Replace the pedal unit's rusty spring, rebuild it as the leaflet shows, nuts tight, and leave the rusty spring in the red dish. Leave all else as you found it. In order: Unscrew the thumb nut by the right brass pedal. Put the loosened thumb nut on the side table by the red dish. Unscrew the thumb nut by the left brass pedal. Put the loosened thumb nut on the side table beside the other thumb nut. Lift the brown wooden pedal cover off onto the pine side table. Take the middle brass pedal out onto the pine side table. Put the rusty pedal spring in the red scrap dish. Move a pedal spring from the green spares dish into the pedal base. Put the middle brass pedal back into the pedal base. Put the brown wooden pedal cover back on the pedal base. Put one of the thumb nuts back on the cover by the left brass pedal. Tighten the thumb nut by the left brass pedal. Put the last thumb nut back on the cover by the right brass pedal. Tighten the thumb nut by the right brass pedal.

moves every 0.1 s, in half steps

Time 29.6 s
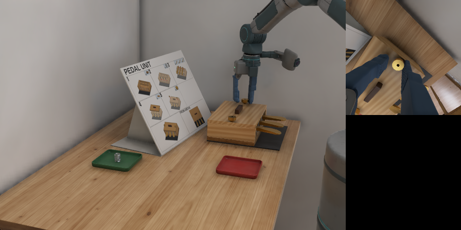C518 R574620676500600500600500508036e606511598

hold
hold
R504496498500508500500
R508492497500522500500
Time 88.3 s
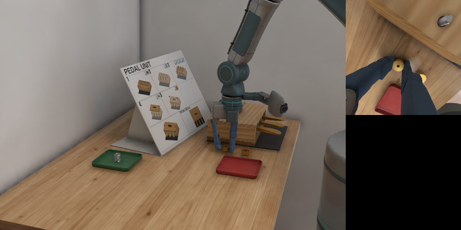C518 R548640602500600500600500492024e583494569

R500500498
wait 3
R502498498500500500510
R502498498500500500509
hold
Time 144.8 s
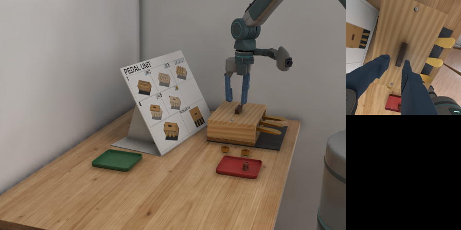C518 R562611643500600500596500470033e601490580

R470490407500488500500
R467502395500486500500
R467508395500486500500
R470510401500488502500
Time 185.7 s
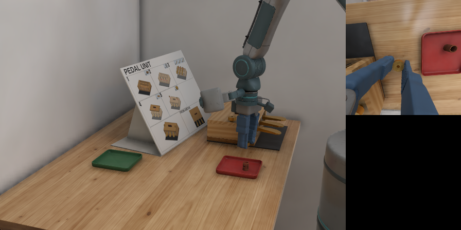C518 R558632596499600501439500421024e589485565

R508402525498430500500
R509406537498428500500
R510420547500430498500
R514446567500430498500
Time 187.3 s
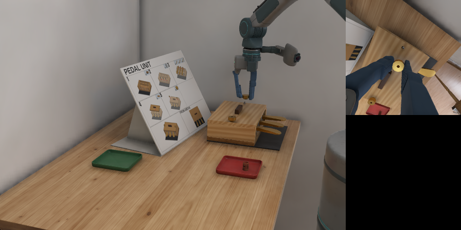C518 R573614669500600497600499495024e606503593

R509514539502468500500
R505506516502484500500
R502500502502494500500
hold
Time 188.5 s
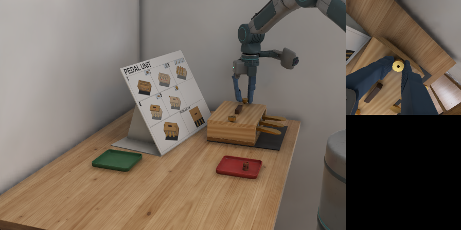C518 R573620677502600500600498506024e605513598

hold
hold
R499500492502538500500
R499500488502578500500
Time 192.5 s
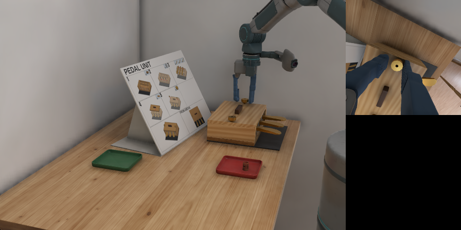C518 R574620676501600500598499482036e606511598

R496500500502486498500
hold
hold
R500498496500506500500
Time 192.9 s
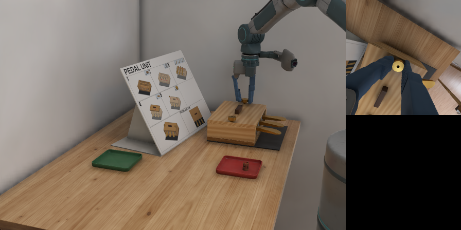C518 R573620676502600500599498485024e605512598

R499498494500528502500
R497498492502556502496
R495498490502586500500
R493498487502608500500
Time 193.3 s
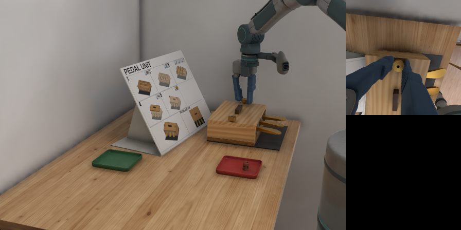C518 R573620675502600500586498449024e605511597

R491498489502618502500
R489498489502620502500
R487498493502620502500
R486498495502618502500
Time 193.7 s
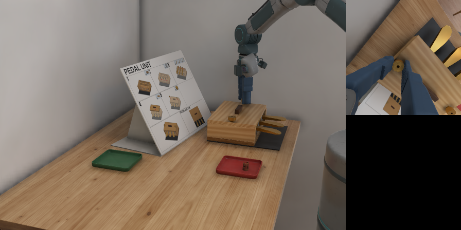C518 R571620673503600500505500400024e603511597

R486498499504618502500
R488498501504620502500
R488498503504620502500
R490498505504618502500
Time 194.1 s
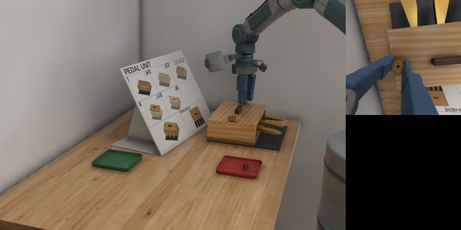C518 R568620674502600499434501425024e602513597

R493498507506618501500
R495498508506616501500
R497498508504598500500
R498498504504574500512
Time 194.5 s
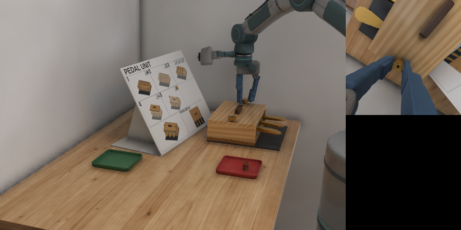C518 R567620676502600499400502497024e602515598

R498498500502540500500
R498498498502514500500
hold
R502494498502498500500
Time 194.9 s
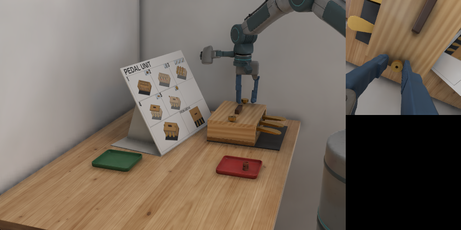C518 R567620677501600500401501516036e602516598

R498492498500490500500
R494492495500478500500
R495494490500442500500
R501494484500406500500
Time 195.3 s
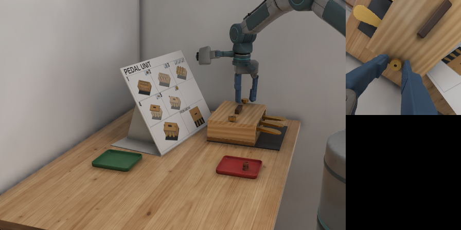C518 R566620676502600500401502485036e601515598

R508494481498386500500
R512496483496384500500
R513498485496384500500
R515498487498384500500
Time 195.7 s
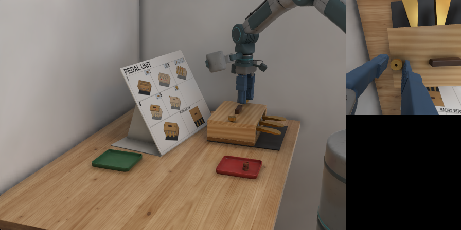C518 R568620673502600500446501416036e602512596

R517496489498384500500
R517494493496384500500
R518496498496384500500
R518498502498384500500
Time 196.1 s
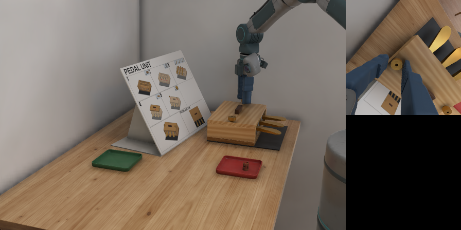C518 R571619673501600500529500404036e604509596

R518496504498384500500
R515496507498384498500
R511496511498384498500
R507498511498392500500
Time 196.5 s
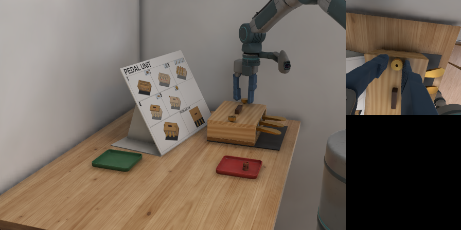C518 R574619674501600500587499450036e606510597

R501500508500424500500
R496502504502462500500
R496500500502486498500
hold
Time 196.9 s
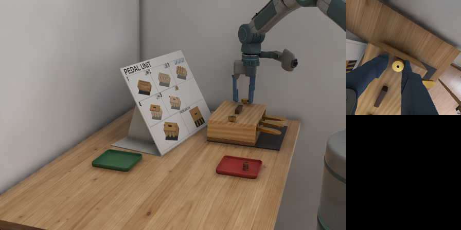C518 R574620676502600500599498486036e605512598

R500498496
hold
R500498496500502500485
hold
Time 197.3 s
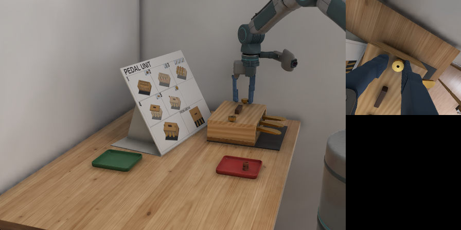C518 R574620676502600500599498485036e605512598

hold
hold
hold
hold
R500496496500504502496
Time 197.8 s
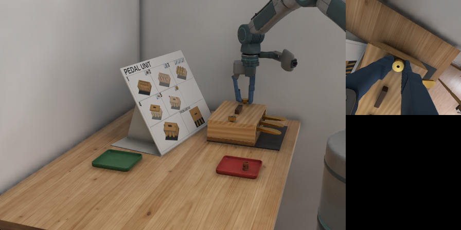C518 R573620676502600500599498484024e605512598

R499496494500526502500
R499496492502554500500
R495496490502586500500
R493496487502608500500
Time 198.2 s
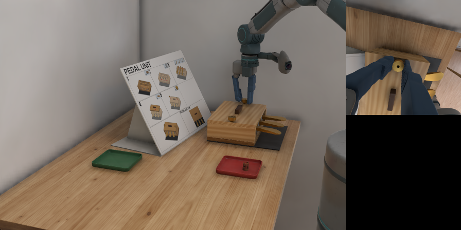C518 R573620675502600500591498458024e605511597

R491496489502618502500
R489496491502618502500
R487496493502618502500
R486496495504620502500
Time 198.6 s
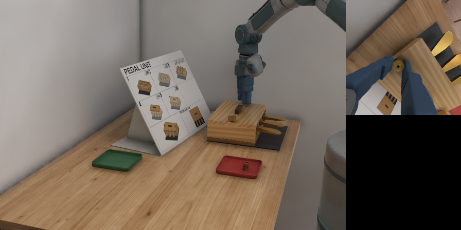C518 R571620674503600500527499404024e603511597

R486498499504620502500
R488498501504620502500
R490498503504620502500
R490498505504618500500
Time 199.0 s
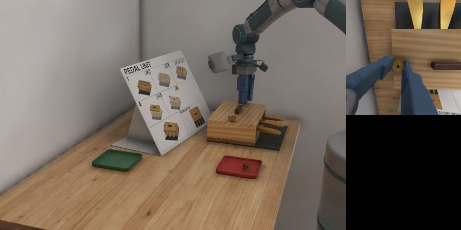C518 R568620674502600499434501425024e602513597

R493498507504618500500
R495498508506616501500
R497498508506598501500
R500498504504574500512
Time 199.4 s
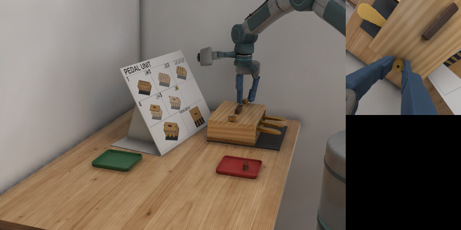C518 R567620676502600499401502490024e602515598

R500498500502540500500
R498498498
R500496498
hold
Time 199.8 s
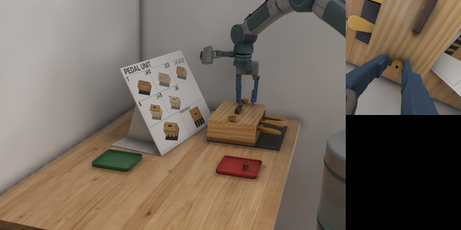C518 R567620677501600500401502515036e602516598

R498492498500492500500
R494492495500478500500
R495492490500442500500
R501494484500406500500
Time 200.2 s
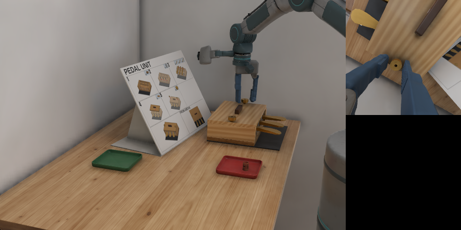C518 R566620676502600500400502495036e601515598

R506496480498386500500
R510496481498384500500
R513496485498384500500
R517496487496384500500
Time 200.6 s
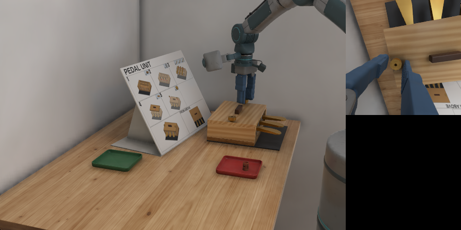C518 R567619673502600501438502422036e602511596

R517496491496384500500
R517496493496384500500
R518498498498384500500
R518498502498384500500
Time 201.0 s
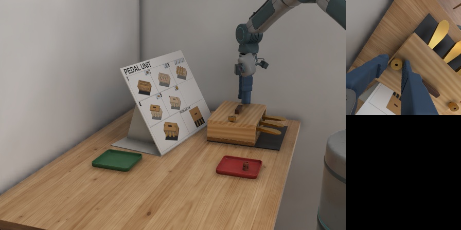C518 R571619672501600500519500402036e604509596

R518496504498384498500
R515496507498384498500
R511496509498384498500
R509498511498392500500
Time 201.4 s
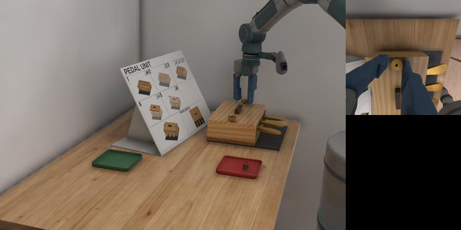C518 R574619674501600500587499450036e606510597

R501500508500424500500
R496502504500462500485
R494500499500486498500
hold
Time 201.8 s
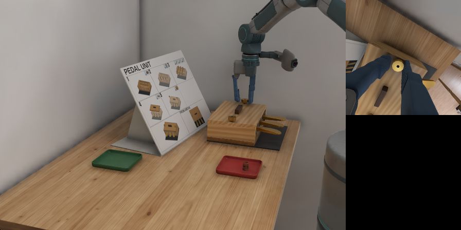C518 R573620676501600499599498485030e605512598

hold
R500498496502506500500
R499498494502528500496
R499498492502556500500
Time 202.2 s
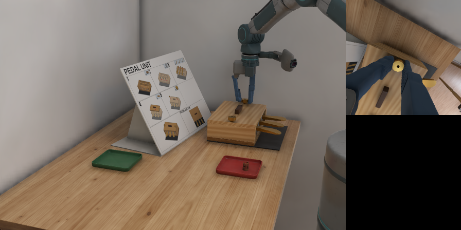C518 R573620676502600500597498477024e605512598

R495498490502586500500
R493498487502608502500
R491498489502618502500
R489498491502620502500
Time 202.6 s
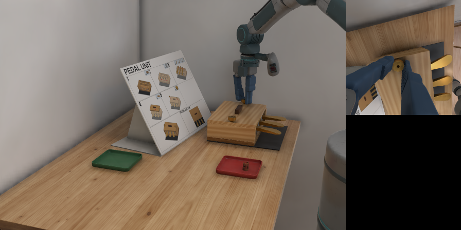C518 R572620674503600500557499418024e604511597

R487498493502620502500
R486498495504620502500
R486498499504620502500
R488498501504618502500
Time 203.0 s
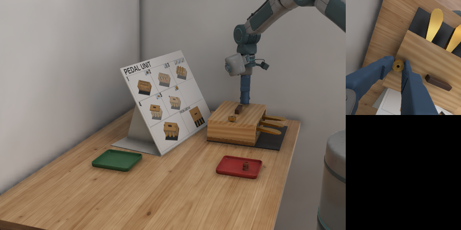C518 R570620674503600499472500404024e603512597

R488498503504618502500
R490498505504620500500
R493498507504620500500
R495498510506616501500
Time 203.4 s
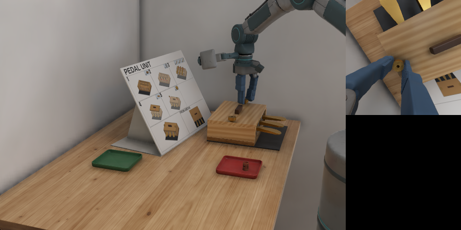C518 R568620675502600498408501461024e602515598

R497498508506596501500
R497498506504572500512
R500498502502540500500
R500498498502514500500
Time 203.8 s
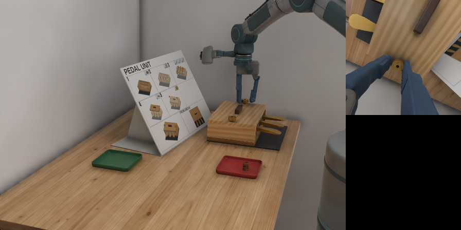C518 R567620677501600499401502515037e602516599

hold
R500494498
R496494498500492500500
R494492495500478500500
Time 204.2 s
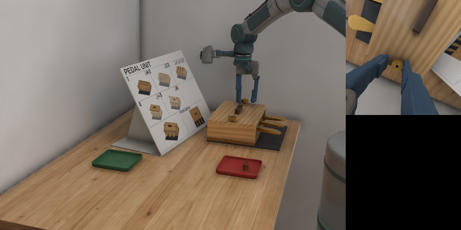C518 R567620677501600500401501513036e602516598

R497494490500440500500
R501494484500404500500
R506496480498388500500
R510496483498384500500
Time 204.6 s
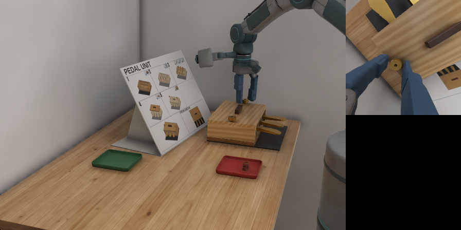C518 R566620675502600500411502455036e602513597

R513496485498384500500
R515496487496384500500
R517496491496384500500
R519496494496384500500
